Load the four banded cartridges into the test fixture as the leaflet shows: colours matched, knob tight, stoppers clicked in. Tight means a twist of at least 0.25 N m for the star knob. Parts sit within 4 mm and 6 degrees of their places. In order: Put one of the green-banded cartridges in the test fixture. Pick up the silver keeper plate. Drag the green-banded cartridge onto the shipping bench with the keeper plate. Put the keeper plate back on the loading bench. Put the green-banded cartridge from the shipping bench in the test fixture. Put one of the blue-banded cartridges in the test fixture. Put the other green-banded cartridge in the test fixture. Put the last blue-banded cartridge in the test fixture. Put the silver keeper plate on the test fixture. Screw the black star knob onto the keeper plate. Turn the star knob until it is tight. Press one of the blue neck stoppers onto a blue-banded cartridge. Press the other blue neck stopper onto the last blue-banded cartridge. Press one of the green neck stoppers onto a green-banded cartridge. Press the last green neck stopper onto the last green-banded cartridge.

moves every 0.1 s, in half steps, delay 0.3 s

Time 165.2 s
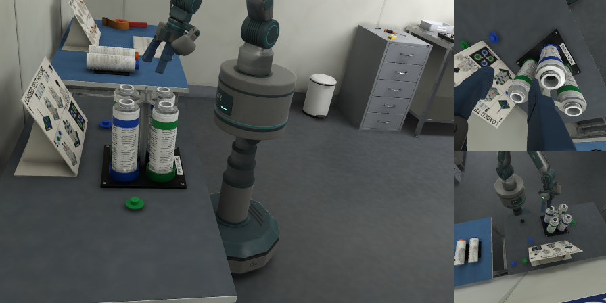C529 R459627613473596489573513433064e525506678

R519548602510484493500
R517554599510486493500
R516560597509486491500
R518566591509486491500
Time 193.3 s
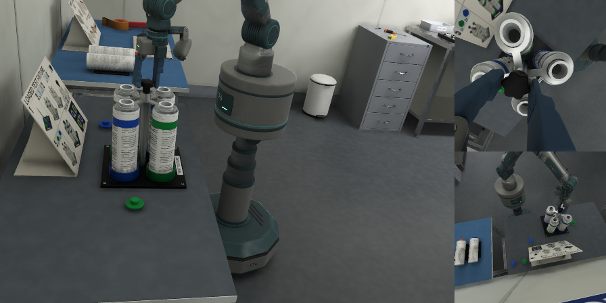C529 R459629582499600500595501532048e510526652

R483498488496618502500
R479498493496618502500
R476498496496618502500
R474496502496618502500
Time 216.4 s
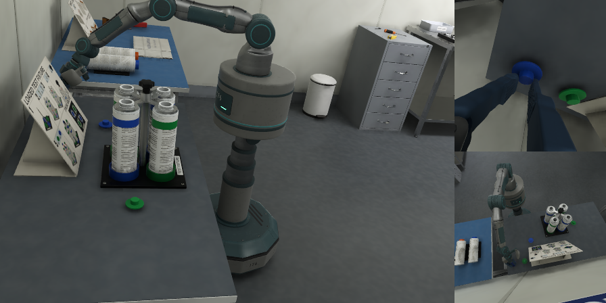C529 R341698689454585475548500412023e450589706

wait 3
R504478500
R507456496
R514432484
R527420469
R539416452
R547420441500498500500
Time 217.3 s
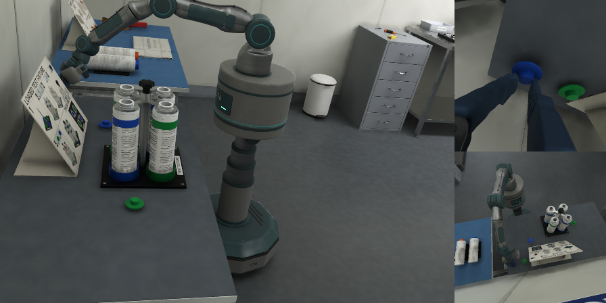C529 R342692688453585475548500412023e451581706

R554426433500496500500
R557432430499494498500
R560438426499494498500
R561442424501494497500
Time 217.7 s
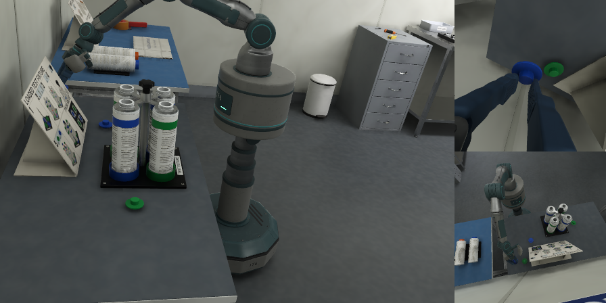C529 R350676677453584474549501413023e457561699

R561442424502492499500
R561444424500492500500
R562446423499492498500
R563448420499492498500
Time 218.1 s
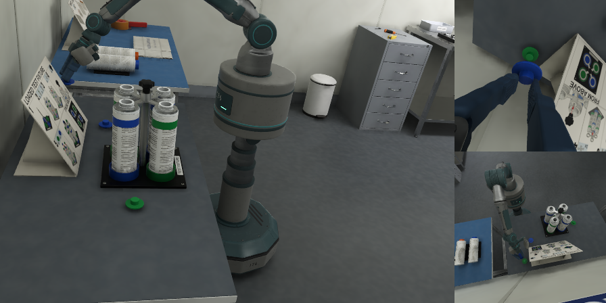C529 R362663661454585473552500415023e466547691

R562450418500492500500
R562452418500492500500
R563452420499490498500
R563452420499490498500
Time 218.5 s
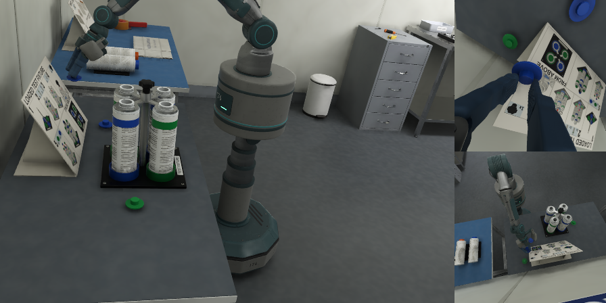C529 R374652644456585470557500418023e475536684

R563452420500490500500
R563454420500490500500
R563456420499490498500
R563456420499490498500
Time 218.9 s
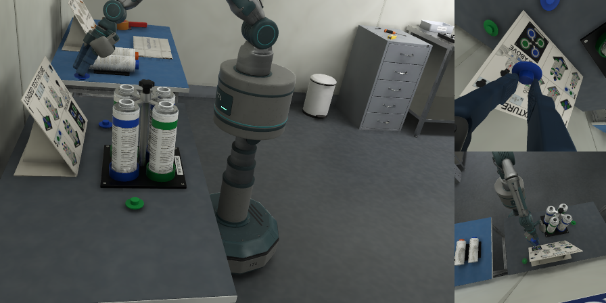C529 R387642627458585467562500422023e485529678

R564456417500490500500
R564458417498490501500
R564460417498490501500
R565462419499490498500
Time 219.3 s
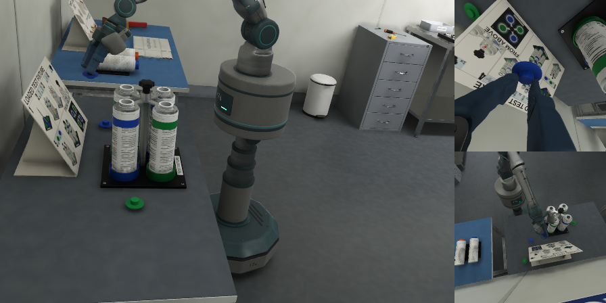C529 R401633609461585465567500426023e494524672

R565462419499490498500
R565462419500490500500
R566468416500488500500
R566472416500488500500
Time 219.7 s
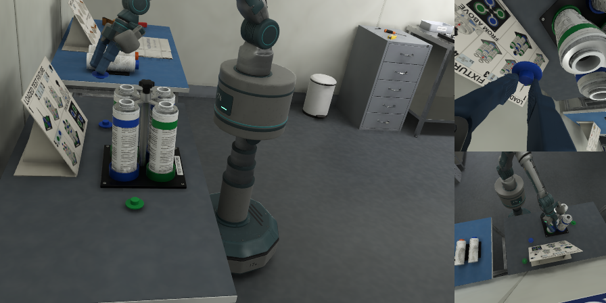C529 R414625591463585462572500431023e502521667

R566480416497490499500
R567486418497490499500
R560504426500492500500
R551520440500492500500
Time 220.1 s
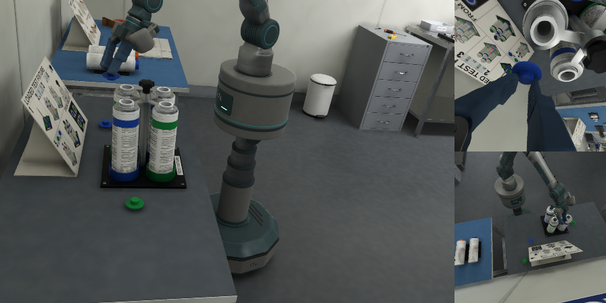C529 R428619573466585460578501437023e508521660

R532530462
R515530486
R504518500
R502506504
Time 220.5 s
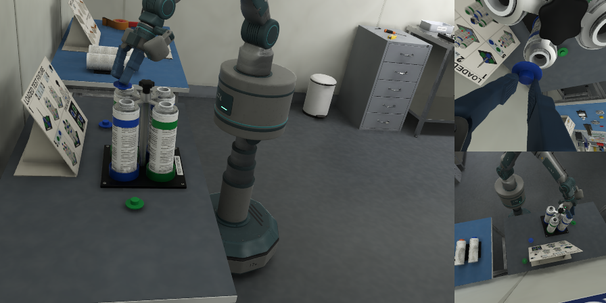C529 R440622557469585458581501441023e511525653

hold
hold
hold
hold
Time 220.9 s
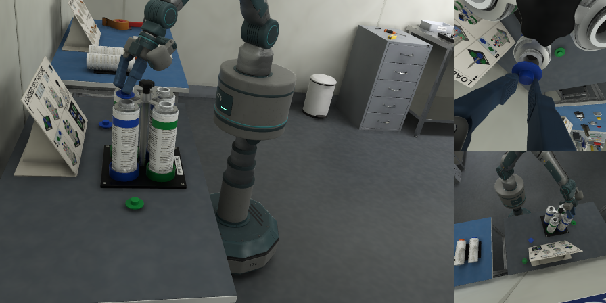C529 R441626556469585457581500442023e510526652

R498496505
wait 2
R500496504
hold
R502498504
R507504505505500493500
R511510508514500487500
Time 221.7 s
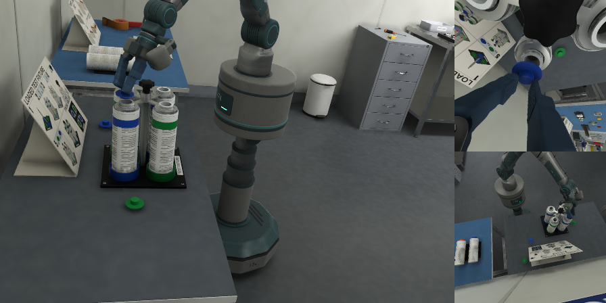C529 R440626557469585457581500442023e510526652

R508514507517500485500
R502514504518500487500
R498510501512500492500
R499506498
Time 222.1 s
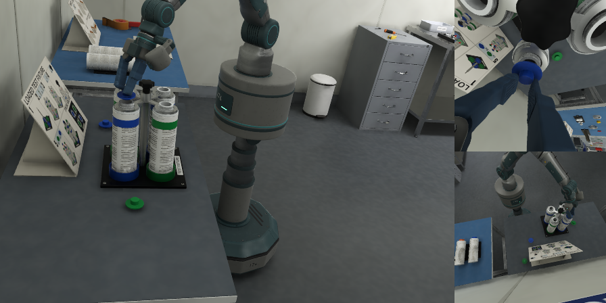C529 R441628557476590464581499441023e508529650

R500504500
R501504502498500501500
R500504504492500506500
R501502506483500511500
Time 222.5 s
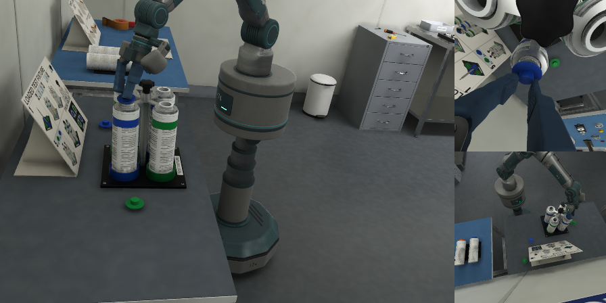C529 R441630557479593469581499441023e506532647

R504500507479500512500
R504504507484500512500
R503510505491500509500
R503518505
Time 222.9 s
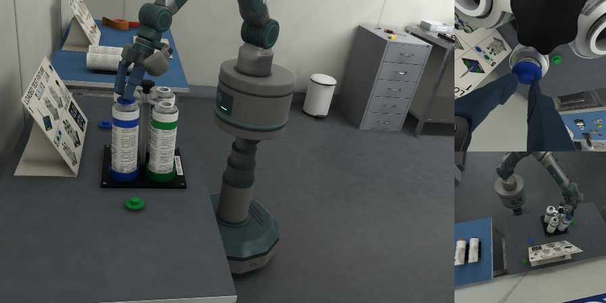C529 R441631557473588460581498442023e508529650

R502524504
R502526504
R500512504
R502496504
